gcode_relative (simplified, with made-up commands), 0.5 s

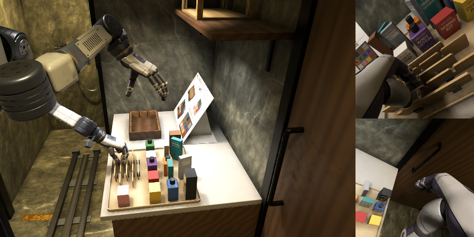R 587 91 447, 0 0 -100, 100 0 0, 96, tips 15 -12 123, 21 106 124, 4 106 125, -13 107 122, -28 104 102. L 423 254 45, 14 3 -99, -96 -22 -15, 1, tips 15 -38 125, 24 -55 126, 6 -55 126, -10 -40 66, -22 -39 60. Base. Camera 743 -685 772, -6 88 -47, 100 8 1

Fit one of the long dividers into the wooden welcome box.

T2 G91 G1 X-0.1 Y2.2 Z28.9 A0.0 B0.0 C0.0 S0.1
T2 M100 (thumb) 1.0 -4.6 -1.8
T2 M100 (index) -0.8 0.1 -1.0
T2 M100 (middle) 0.1 -0.8 -1.0
T2 M100 (ring) 0.1 0.2 -4.7
T2 M100 (little) 0.8 0.0 -3.4
